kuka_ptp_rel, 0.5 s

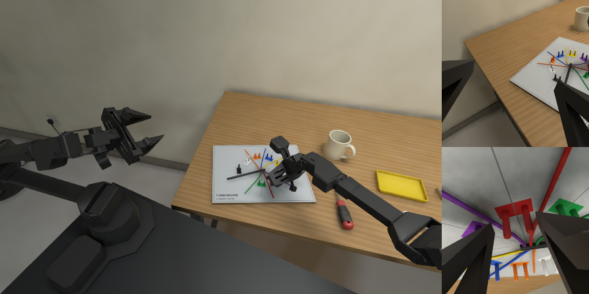R joints 56 59 40 1 53 -1, 437 97 837, 25 40 -88, -83 55 1, 35. L joints 77 -81 152 -60 71 -144, 242 419 1096, 90 -28 -34, -40 -84 -38, 66. Camera -133 36 1511, 65 31 -69, 44 -90 0

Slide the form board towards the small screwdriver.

R: PTP_REL {A1 0.09, A2 0.61, A3 -0.97, A4 0.03, A5 0.34, A6 0.16}
R: GRIP(12.3)
